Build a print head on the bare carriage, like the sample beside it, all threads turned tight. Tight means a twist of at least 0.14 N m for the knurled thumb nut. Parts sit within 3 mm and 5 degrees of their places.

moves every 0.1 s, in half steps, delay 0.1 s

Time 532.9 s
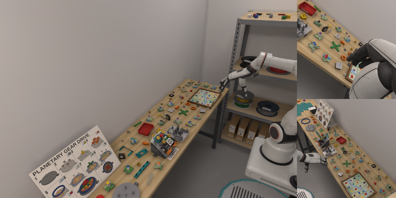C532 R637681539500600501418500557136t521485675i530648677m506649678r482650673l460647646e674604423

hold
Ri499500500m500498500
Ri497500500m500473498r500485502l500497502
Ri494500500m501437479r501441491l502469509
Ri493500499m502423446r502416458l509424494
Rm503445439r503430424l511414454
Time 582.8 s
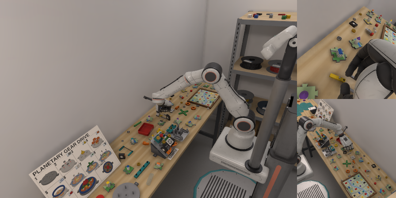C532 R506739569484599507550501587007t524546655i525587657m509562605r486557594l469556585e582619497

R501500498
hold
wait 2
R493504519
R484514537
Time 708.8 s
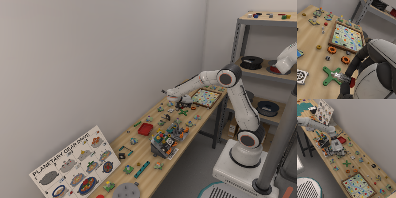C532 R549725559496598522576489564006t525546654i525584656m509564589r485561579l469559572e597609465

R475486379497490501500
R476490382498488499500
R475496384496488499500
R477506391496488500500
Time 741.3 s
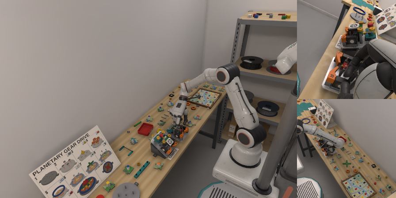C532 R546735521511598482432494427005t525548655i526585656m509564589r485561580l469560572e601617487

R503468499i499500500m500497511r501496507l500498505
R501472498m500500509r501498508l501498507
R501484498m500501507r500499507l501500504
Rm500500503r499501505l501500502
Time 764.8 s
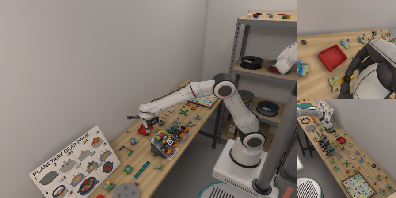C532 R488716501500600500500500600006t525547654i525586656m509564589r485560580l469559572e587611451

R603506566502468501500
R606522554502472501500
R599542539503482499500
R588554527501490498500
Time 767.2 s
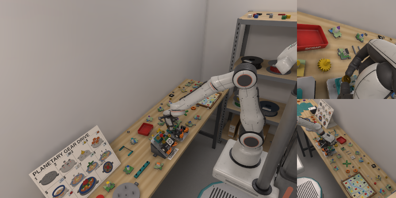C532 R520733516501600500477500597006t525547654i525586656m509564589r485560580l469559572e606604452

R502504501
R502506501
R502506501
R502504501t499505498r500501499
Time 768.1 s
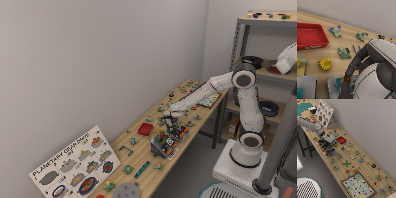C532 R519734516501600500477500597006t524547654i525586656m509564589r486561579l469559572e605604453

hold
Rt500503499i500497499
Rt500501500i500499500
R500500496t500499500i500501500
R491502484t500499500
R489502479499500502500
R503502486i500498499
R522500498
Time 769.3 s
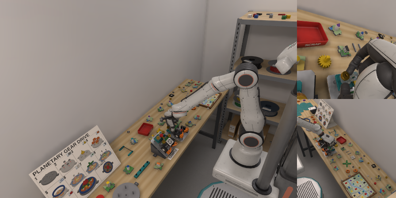C532 R523734516500600500477500597009t524546654i525588656m509564589r486561579l469559572e607604452

R482500521i500499500m500499503r501499502l499499502
R476498502i500502501m500499505l500498503
R472498496i500503501m500499505r500499502l501498503
R471498491t506507499r499499503l501500502
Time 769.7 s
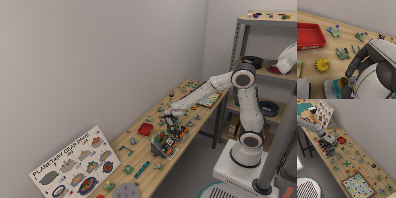C532 R519734519500600500477500597014t520539656i525586656m509563593r487560581l468558574e603605454

R486498474t507510497l501500501
R504498465t505510497l501500501
R521498478t501503498i499500500m500500502r500500502l501500502
R527500497t498498500m500499505r500499503l501500502
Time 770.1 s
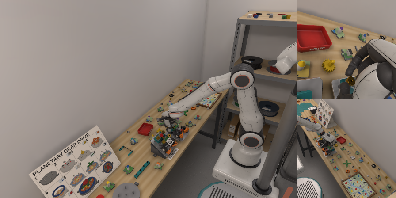C532 R517734514500600501477499597007t526548653i525590657m509563594r486559584l469557576e604604452

R535502504t498497501m500499504l500500502
R533500510i500494499r500499503l500499502
R514500526
R495500537i501495499r500500501
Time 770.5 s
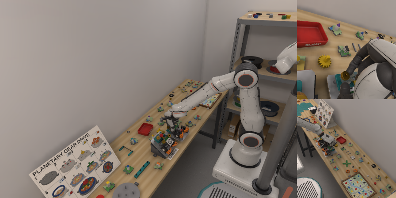C532 R522734516500600500477500597008t525546654i525588657m509562599r486558587l469557579e607604452

R483500522i500499499m500500503r500500502l501500502
R476498502i500501500r500500502
R470498495t503505499
R471498491t505507499
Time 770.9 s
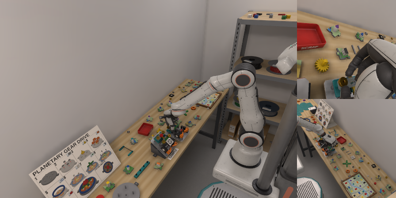C532 R519734519500600500477500597014t520539655i525587656m509561601r486557589l469556581e603605454

R488498474t506510498
R506498466t504510498
R521498478t501503499m500500501r500500501l501499501
R527500497t499498500m500500502r500500502l501499502
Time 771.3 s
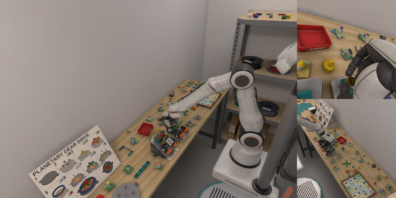C532 R517734514500600501477499597006t526548654i525590657m509562601r486558590l469556581e604604452

R533502504
R533500510i500494498l500500501
R515500527
R495502537i500495498
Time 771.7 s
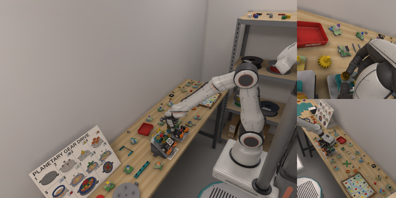C532 R522734516500600500477500597008t525546654i525589657m509561603r486557592l470555583e607604452

R482500521i500499500m500500501r500500501
R475498504t500502500i500501500l500500501
R472498496t503505499
R474498490t505507498
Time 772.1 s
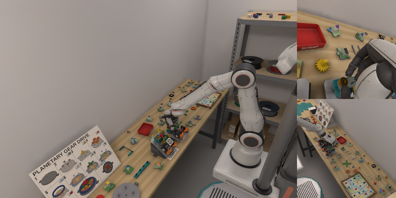C532 R519735519500600500477500597014t520539656i525588656m509561604r486557592l469555583e603605454

R486498474t507510498l501500500
R504498465t505510498
R521498478t501503499
R527498497t499498500m500500501r500500501
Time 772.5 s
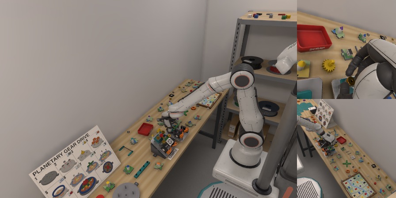C532 R517734513500600501477499597006t527548654i525591657m509561604r486557593l470555584e604604452

R532500506t498497500i500496499
R531500509t498497501i500494499
R514500526i500493499
R497500537i501495499
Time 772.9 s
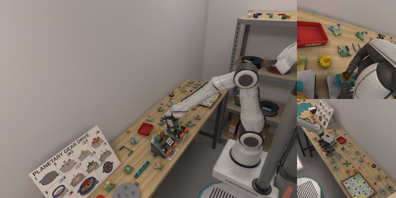C532 R522734516500600500477500597008t525545654i525589657m509561605r486557593l470555584e607604452

R483500523i500499499
R476498502i500501500l500500501
R470498495t504505499
R472498489t506507498
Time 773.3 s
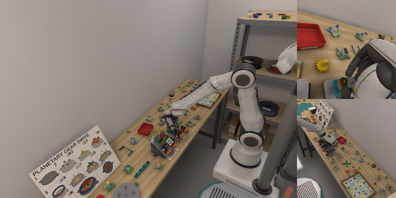C532 R519734519500600500477500597014t520539656i525587656m509561605r486557593l470555584e603605454

R488498474t506510497i500501500
R506498466t504509497
R520498480t500502500
R527500497t499498501
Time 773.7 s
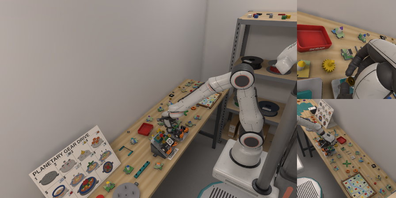C532 R517734513500600501477499597007t526548653i525590657m509561605r486557594l470555585e604604452

R533502504t498497501
R531500509i500494498
R515500527i500493498
R497500537
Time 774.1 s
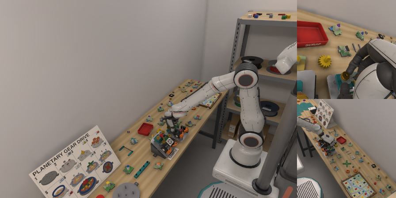C532 R522734516500600500477500597009t525545654i525589657m509561605r486557594l470555585e607604452

R483500523i500499500
R476498502i500501501
R470498495t503505499
R472498489t505507499i500501500
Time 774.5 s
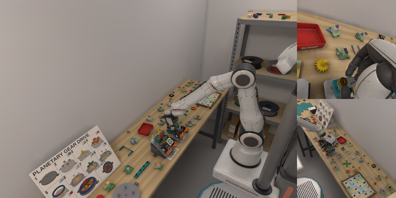C532 R519734519500600500477500597014t520539656i525588657m509561605r486557594l470555585e603605454

R486498474t506510498m500500501
R506498466t505510498
R521498478t501503499
R527498497t499498500
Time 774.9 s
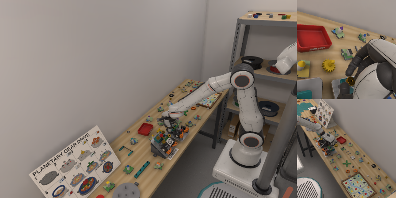C532 R517734514500600501477499597006t526548654i525591657m509561605r486557594l470555585e605604452

R532502506i500496499
R531502509i500494498
R514500526t499499500i500494498
R497500537i500495498
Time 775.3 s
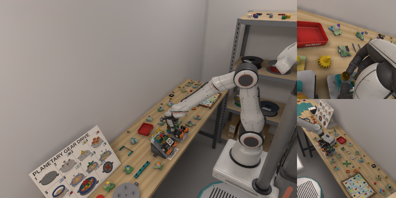C532 R522734516500600500477500597008t525546654i525589657m509561605r486557594l470555585e607604452

R483500523i500499500
R476498502i500501501
R470498495
R471498491t506507499
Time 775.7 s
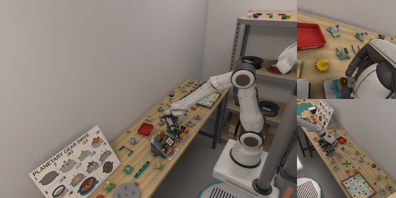C532 R519734519500600500477500597014t520539656i525588657m509561605r486557594l470555585e603605454

R486498474t507510498
R507498464t505510498
R521498478t501503499
R526498499t498498500
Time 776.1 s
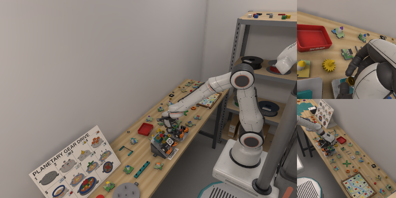C532 R517734513500600501477499597007t527548654i525591658m509561605r486557594l470555585e604604452

R534500506i500496498
R533500504i500494498
R520502499i500494497
Ri501494498
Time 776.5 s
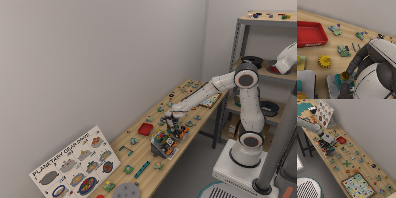C532 R523734515500600500477500597009t525546654i524590657m509561605r486557594l470555585e608603452

hold
hold
R497498520i501495498
R492500540
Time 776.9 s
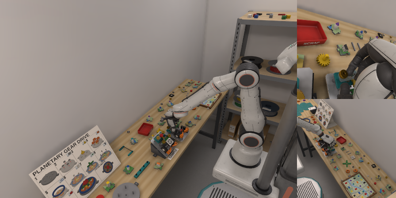C532 R523734516500600500477500597008t525545654i525587656m509561605r486557594l470555585e607604452

R483500528i500499500
R477498504i499502501
R472496496i499503502
R471498493t505506499
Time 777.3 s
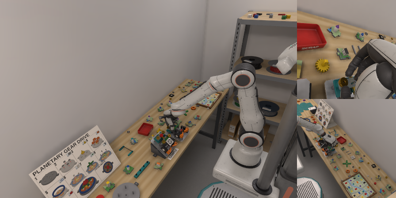C532 R519734519500600500477500597014t520538656i525587656m509561606r486557594l470555585e604605454

R483498477t506509498
R501498464t505510498
R518498475t502505499
R526500495t499499500
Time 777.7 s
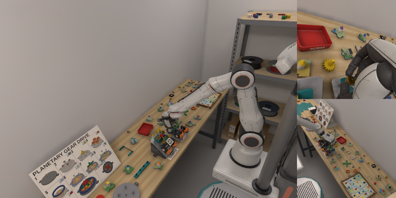C532 R517734513500600501477499597007t526548654i524591658m509561606r486557594l470555585e604604452

R533502504i500497498
R533500508i501495498
R519500524i501493498
R499500538i501494498
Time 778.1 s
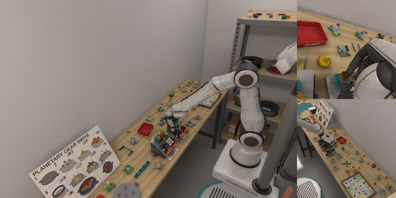C532 R522734516500600500477500597008t525546654i525588656m509561605r486557594l470555585e607604452

R484500526i500499499
R477498504t500501500i500501500
R472498496t503504500
R471498493t505506499
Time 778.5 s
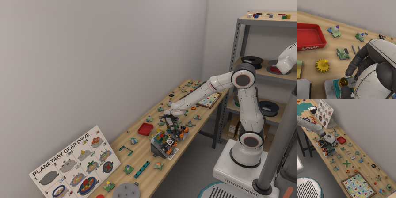C532 R519734518500600500477500597015t520538656i525587656m509561606r486557594l470555585e604605454

R485498477t506509498
R503500465t505510497
R518498475t502505499
R526498495t499499500
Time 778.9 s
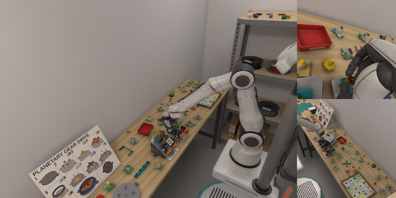C532 R517734513500600501477499597007t526548654i525591657m509561606r486557594l470555585e604604452

R533502504
R533502508i500495499
R517500523
R499500536i500495499
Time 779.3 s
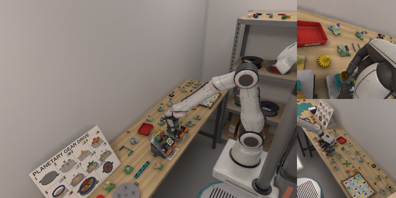C532 R522734516500600500477500597008t525546654i525588657m509561605r486557594l470555585e607604452

R486500527
R477498504t500501500i500501500
R472498496t502504499i500501500
R471498493t505506499
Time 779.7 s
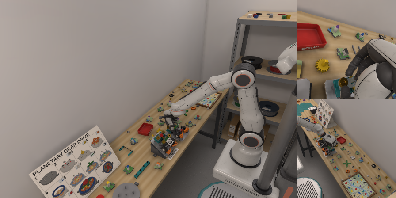C532 R519734518500600500477500597015t520539656i525588656m509561605r486557594l470555585e604605454

R482498478t506509498
R501498464t505510498
R518498475t502504499
R527498495t499499500
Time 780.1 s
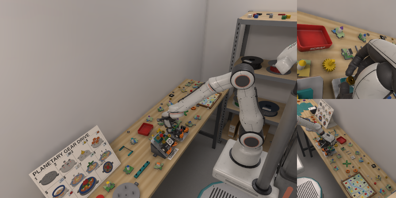C532 R517734513500600501477499597007t526548654i525591657m509561606r486557594l470555585e604604452

R533502504
R533502508t498498500
R517500523i500494498
R499500536i500495498
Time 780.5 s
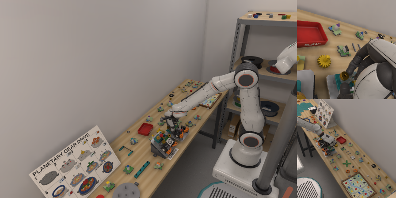C532 R522734516500600500477500597008t525546654i525589656m509561605r486557594l470555585e607604452

R486500527i500498500
R478498507t500501500i500500501
R472498496t503504500i500501501
R469498493t506506500
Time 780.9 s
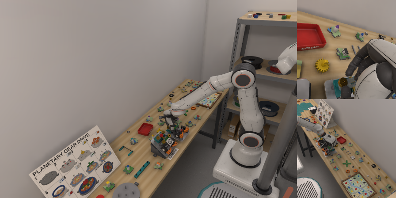C532 R519734518500600500477500597014t520539656i525588657m509561605r486557594l470555585e604605454

R482498478t507509499
R503500465t505510498
R520498475t501504498
R526498495t499499499
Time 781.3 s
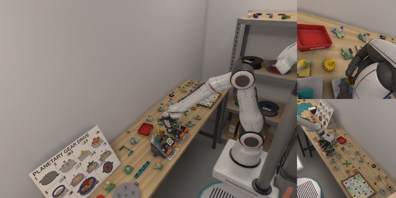C532 R517734513500600501477499597007t527548654i525591658m509561605r486557594l470555585e604604452

R533500504t498497500
R533500508i500495498
R517502523i500493497
R499502538
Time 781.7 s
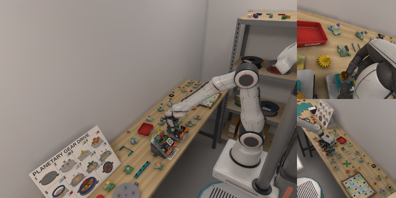C532 R522734516500600500477500597008t525545654i525588656m509561605r486557594l470555585e607604452

R486500527i500498499
R477498504i500501501
R472498496t503505499
R471498493t505507499
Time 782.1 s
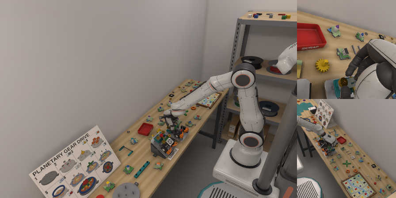C532 R519734518500600500477500597015t520539656i525588657m509561605r486557594l470555585e604605454

R482498478t506509498
R501498464t505510498
R518498475t502505499
R526498495t499499500
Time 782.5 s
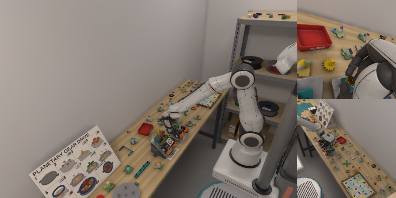C532 R517734513500600501477499597007t526548654i525591658m509561605r486557594l470555585e604604452

R533502504
R534500506t498497500i500495498
R519500522i500494498
R500502539i500494498
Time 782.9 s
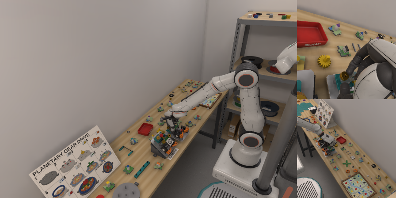C532 R522734516500600500477500597008t524545654i525589657m509561605r486557594l470555585e607604452

R483500528i500498499
R477498504t500501500i500501500
R472496496t503505500
R471498493t506506499
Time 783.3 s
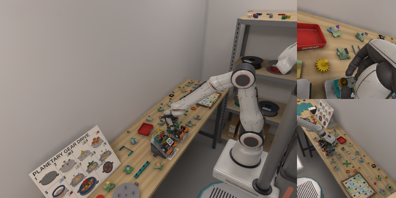C532 R519734518500600500477500597015t520539656i525588656m509561605r486557594l470555585e604605454

R485500477t507509498
R503500465t505510497
R518498475t501504499
R526498495t499499500
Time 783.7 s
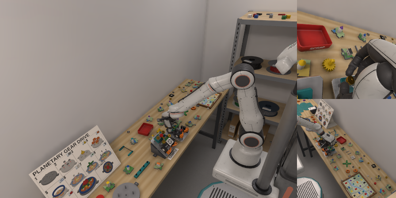C532 R518734513500600501477499597007t526548654i525591657m509561606r486557594l470555585e604604452

R532500506t498498501
R533500508t498498501i500494499
R518500522i500494498
R499500538i501495499
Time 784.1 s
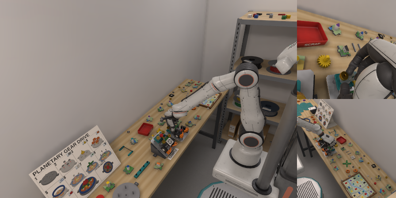C532 R522734516500600500477500597008t524545655i525588657m509561605r486557594l470555585e607604452

R484500526
R477498504i500501500
R472498496t503504499
R471498493t506505498
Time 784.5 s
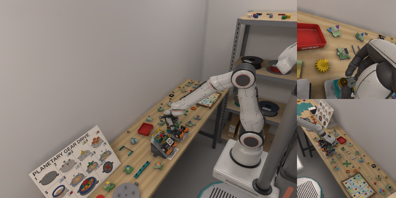C532 R519734519500600500477500597014t519539656i525588656m509561606r486557594l470555585e604605454

R482500478t507508498
R499500463t506510497
R507498471t502505499
Rt499500500
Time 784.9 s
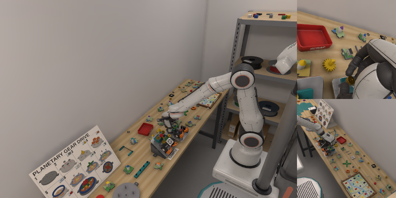C532 R517734513500600501477499597007t526548654i525591657m509561606r486557594l470555585e604605452

Rt498498501
Rt498497501i500496499
R505500498
R515500501i500495499
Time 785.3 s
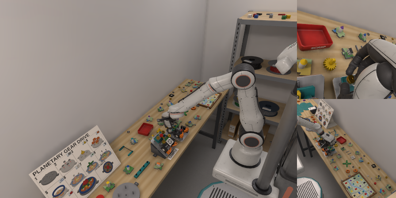C532 R517734513500600500477500597010t525545655i524591657m509561606r486557594l470555585e604604452

R526500505
R535500504i501494499
R534500506i501493498
R518500522i501492497
